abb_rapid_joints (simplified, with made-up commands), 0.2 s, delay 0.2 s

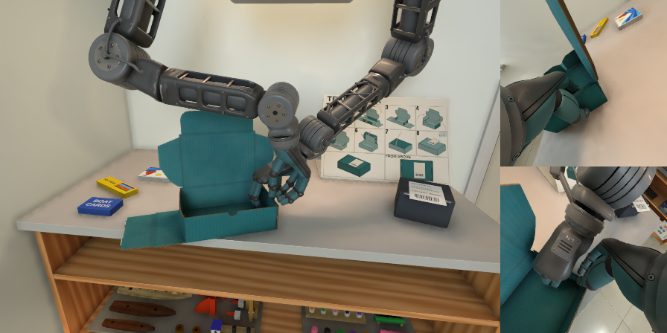R joints 16 23 -85 105 -147 75 148, 129 -2 84, 4 -40 -92, -42 83 -37, 4, tips 15 38 124, 21 56 126, 4 56 125, -12 56 122. L joints -38 16 -43 99 9 -25 -36, 66 -33 22, 2 -6 -100, -37 93 -6, 4, tips 15 -41 122, 20 -59 125, 4 -60 124, -12 -60 120. Torso joints 592. Base. Camera 738 14 387, -92 -12 -36, -14 99 2
T_ROB_R: MoveAbsJ [16.5,23.2,-85.3,105.1,-147.0,74.9,148.0], v10, fine, tool0;
T_ROB_R: g_MoveTo 3.8;
T_ROB_R: Set_thumb [15.1,37.6,124.0];
T_ROB_R: Set_index [21.2,56.3,125.5];
T_ROB_R: Set_middle [4.2,56.4,125.3];
T_ROB_R: Set_ring [-12.2,56.3,121.9];
T_ROB_L: MoveAbsJ [-38.1,16.3,-43.3,99.3,8.6,-24.8,-36.1], v10, fine, tool0;
T_ROB_L: g_MoveTo 3.6;
T_ROB_L: Set_thumb [15.0,-40.8,122.4];
T_ROB_L: Set_index [19.9,-59.3,124.6];
T_ROB_L: Set_middle [4.1,-59.6,124.5];
T_ROB_L: Set_ring [-12.0,-59.6,120.4];
Set_torso [592.0];
Set_base [0.0,0.0,0.0];

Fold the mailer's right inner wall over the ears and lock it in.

T_ROB_R: MoveAbsJ [16.3,22.8,-85.4,103.9,-147.1,74.2,147.5], v30, fine, tool0;
T_ROB_R: Set_thumb [15.3,37.6,124.1];
T_ROB_R: Set_index [21.2,56.1,125.5];
T_ROB_R: Set_middle [4.3,56.5,125.2];
T_ROB_R: Set_ring [-12.2,55.6,122.0];
T_ROB_L: g_MoveTo 0.3;
T_ROB_L: Set_thumb [16.4,-64.8,110.5];
T_ROB_L: Set_index [20.0,-42.1,117.0];
T_ROB_L: Set_middle [4.9,-53.6,121.6];
T_ROB_L: Set_ring [-12.4,-57.2,119.5];
Set_base [0.0,-0.1,0.0];
